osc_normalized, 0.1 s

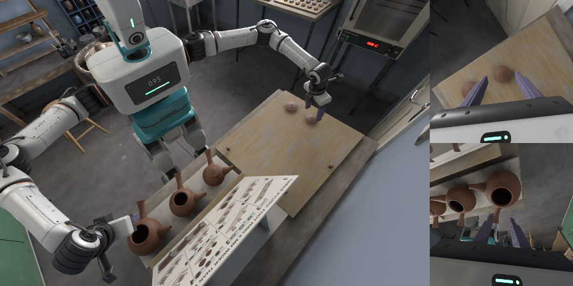R 451 -327 197, -41 13 -90, -30 -96 -1, 45. L 496 588 78, 8 24 -97, 95 -31 0, 79. Base. Camera 758 -133 836, -48 27 -84, 60 80 -9

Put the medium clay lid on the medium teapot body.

[0.000, 0.000, 0.000, 0.000, 0.000, 0.000, 0.30, 0.001, 0.000, 0.000, -0.007, 0.010, 0.013, -0.23, 0.000, 0.000, 0.000]
